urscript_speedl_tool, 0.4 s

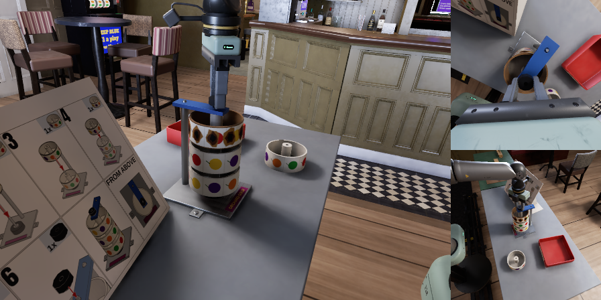R -5 183 590, 0 100 0, -26 0 97, 31. Camera 410, 2 45 89, 100 -5 0

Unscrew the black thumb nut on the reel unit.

speedl(in_tool([-0.001, -0.001, 0.000, 0.01, 0.01, -2.13]), a=5)
rq_move(255)
